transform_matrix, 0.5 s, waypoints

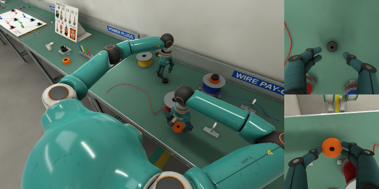R 380 -89 71, 0 0 -100, -1 100 0, 48, tips 0 -33 145, 12 32 146, -12 32 146. L 646 176 78, 0 0 -100, 99 -17 0, 54, tips 0 38 146, 12 -34 147, -12 -34 146. Base. Camera 26 -237 744, 45 48 -76, 65 -75 -9
right matrix: -1.000 -0.009 0.001 0.380 -0.009 1.000 -0.005 -0.089 -0.001 -0.005 -1.000 0.071; gripper: 0.048; thumb: 0.000 -0.033 0.145; index: 0.012 0.032 0.146; middle: -0.012 0.032 0.146
left matrix: 0.167 0.986 0.004 0.646 0.986 -0.167 0.004 0.176 0.004 0.003 -1.000 0.078; gripper: 0.054; thumb: 0.000 0.038 0.146; index: 0.012 -0.034 0.147; middle: -0.012 -0.034 0.146
base: 0.000 0.000 0.000

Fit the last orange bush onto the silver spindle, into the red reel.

right matrix: -1.000 0.001 0.000 0.430 0.001 1.000 0.000 -0.047 0.000 0.000 -1.000 0.152; gripper: 0.033; thumb: 0.000 -0.020 0.143; index: 0.012 0.021 0.144; middle: -0.012 0.022 0.145
left matrix: 0.167 0.986 0.003 0.646 0.986 -0.167 0.004 0.176 0.004 0.003 -1.000 0.078; gripper: 0.052; thumb: 0.000 0.036 0.146; index: 0.012 -0.034 0.146; middle: -0.012 -0.033 0.146
